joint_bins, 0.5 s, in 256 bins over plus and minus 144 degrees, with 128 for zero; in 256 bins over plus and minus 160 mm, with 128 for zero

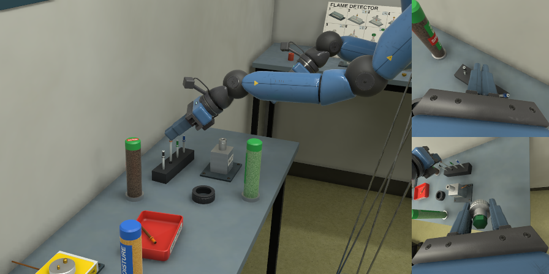R joints -11 -26 130 0 -59 -152, 422 -150 172, 69 14 -71, -16 -93 -33, 37. L joints -24 28 58 -25 -40 -146, 721 1 120, 76 -4 -64, -5 -100 0, 4. Torso joints 819. Camera 691 1225 651, -5 -91 -40, -100 4 3

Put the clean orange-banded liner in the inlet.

128 128 128 128 128 128 4 125 118 151 132 116 122 0 128
